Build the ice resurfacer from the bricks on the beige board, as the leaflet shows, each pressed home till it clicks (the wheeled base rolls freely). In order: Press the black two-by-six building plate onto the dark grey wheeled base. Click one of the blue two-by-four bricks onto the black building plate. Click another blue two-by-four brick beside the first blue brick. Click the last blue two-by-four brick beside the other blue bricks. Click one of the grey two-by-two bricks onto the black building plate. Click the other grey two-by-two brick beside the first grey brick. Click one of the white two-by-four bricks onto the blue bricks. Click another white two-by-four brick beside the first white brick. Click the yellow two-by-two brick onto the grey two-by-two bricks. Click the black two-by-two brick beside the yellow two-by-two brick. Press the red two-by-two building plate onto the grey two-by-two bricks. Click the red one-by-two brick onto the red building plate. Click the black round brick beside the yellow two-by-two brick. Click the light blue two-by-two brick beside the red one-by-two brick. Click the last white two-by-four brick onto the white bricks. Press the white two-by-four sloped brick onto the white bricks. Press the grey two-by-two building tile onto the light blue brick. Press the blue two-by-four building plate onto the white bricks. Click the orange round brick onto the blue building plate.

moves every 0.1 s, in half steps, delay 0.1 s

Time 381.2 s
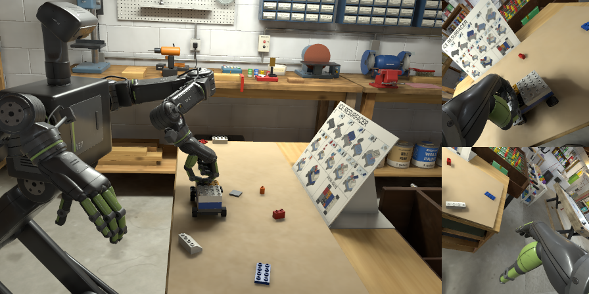C519 R446593407500600501597500476096t515488623i521606624m504606625r487607622l472604602e353573401 L491620512501600499400501493000t518460605i520449605m506457570r490460562l479461556e486561585

L495500505m500500497r500500497l500499498
L496490503m500500497r500500497l500499498
Lm500500497l500499498
L498494502m500499498r499499498l500499498
Lm500499498l500499498
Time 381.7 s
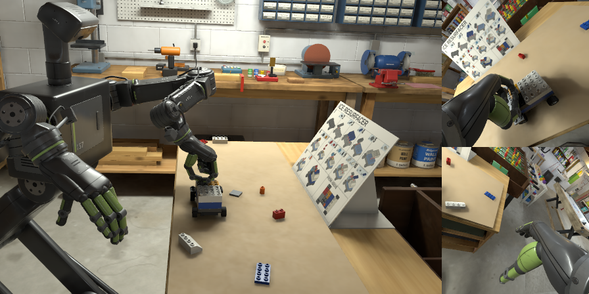C519 R446593407499600501597501475096t515488623i521606624m504606625r487607622l472604602e353574401 L491619513500600500400500493000t517459606i522451607m506457565r491460558l478459553e486560585

Lr500499499
L500490502t501495497i499505497
L500478502t501502500i498498499m500501504r500500503l501502502
L504472516500498500500t500510501i495486501m500502508r500501504l501502506
L510472541500492500500t500511499i495483501m500502508r500501508l501502507
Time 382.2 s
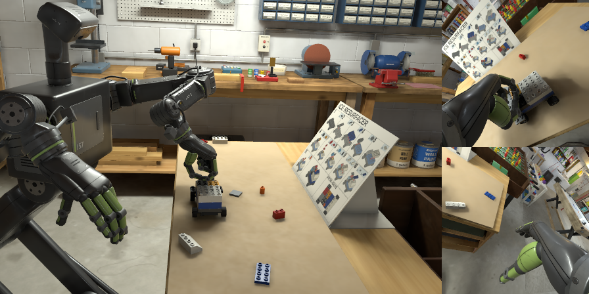C519 R446593407500600501597501475096t515488623i521606624m504606625r487607622l472604602e353574401 L491617513500600500400500494000t518460606i523450607m506456564r490459558l478459552e486559585

L516478573500486500500t499511501i496486501m500500506l500501505
L522486602500482500500m500499504e482492591
L522494618500480500500t500503501r500500502l500500501e474498606
L520498622500480500500l500500501e466510609
L516502623500478500500e458514607
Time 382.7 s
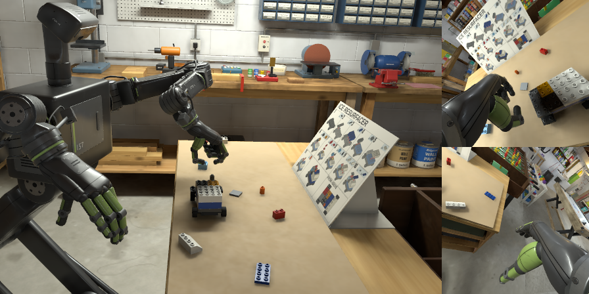C519 R446593407500600501597501476096t515488623i521606624m504606625r487607622l472604602e353574401 L496612533501600500402501481014t517473607i517433608m506457574r490460566l479461559e482558605

L513506625500478502500e446514608
L511506626500478500500
L509506626500478500500
L503510627500478500500
L501512625502478500500
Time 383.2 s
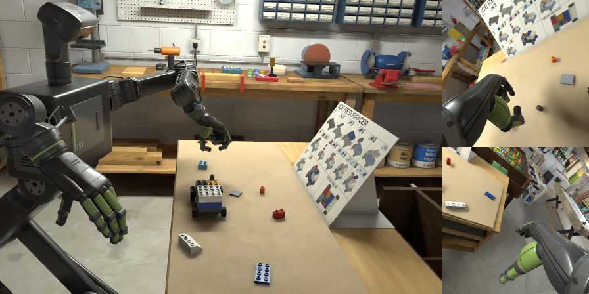C519 R446593407500600501597501475096t515488623i521606624m504606625r487607622l472604602e353574401 L500614566500600499408500461014t517473606i517432608m506457574r490460566l479461560e466563634

L496512624502476500500
L492512624500478500500
L488514625500478500500
L486516623500478502500
L484516621502478500500
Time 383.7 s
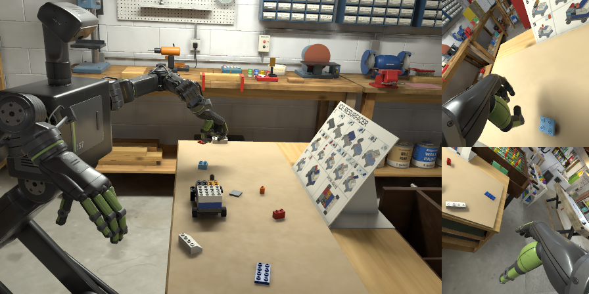C519 R446593407500600501597501475096t515488623i521606624m504606625r487607622l472604602e353574401 L498617600500600499418500443014t517473606i517432608m506457574r490460566l479461560e440572654

L480516620502478500500e396532524
L475518618500478500500
L473522617500480500500
L471524613502480500500
L471524603502482500500e427522498
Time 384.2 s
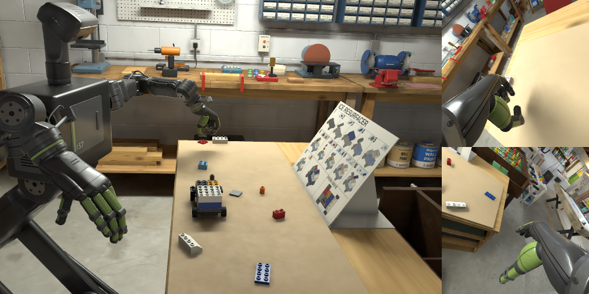C519 R446593407500600501597501475096t515488623i521606624m504606625r487607622l472604602e353574401 L492622633500600499431500428014t517473606i517432608m506457574r490460566l479461560e413580660

L475528584500484500500
L480530561500488500500
L487528538
L496524517
L502516502500498500500
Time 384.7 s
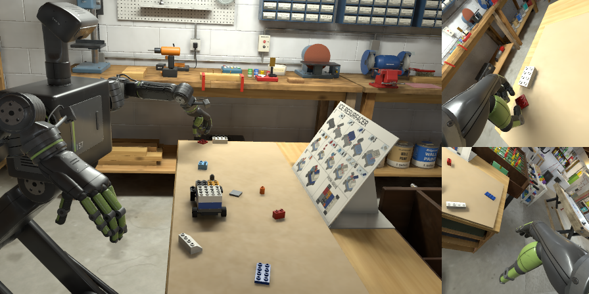C519 R446593407500600501597500475096t515488623i521606624m504606625r487607622l472604602e353574401 L486630653500600500440500420014t517473606i517432608m506457574r490460566l479461560e398583660

L504508497
L502502498
hold
hold
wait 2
L506500497
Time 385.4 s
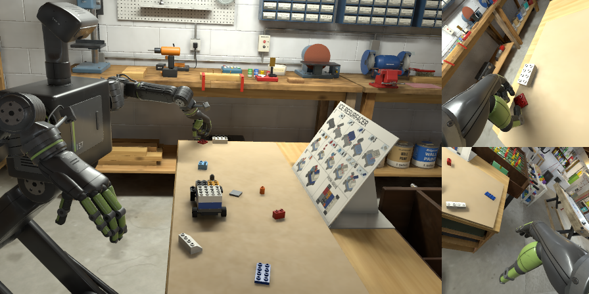C519 R446593407500600501597500475096t515488623i521606624m504606625r487607622l472604602e353574401 L486632654500600500441500419014t517473606i517432608m506457574r490460566l479461560e398583660

hold
L504500497
hold
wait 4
L502508500500504500500
L504516501502506500500
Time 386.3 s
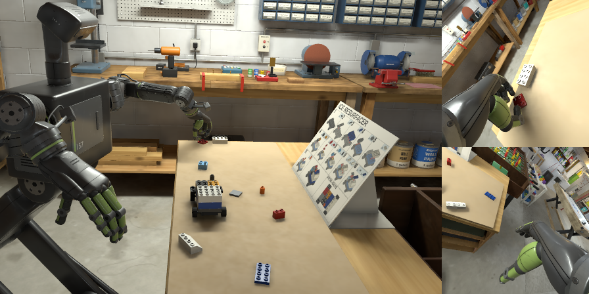C519 R446593407500600501597500475096t515488623i521606624m504606625r487607622l472604602e353574401 L487632653500600500441500420014t517473606i517432608m506457574r490460566l479461560e399583660

L504516501
L502510500
hold
hold
hold
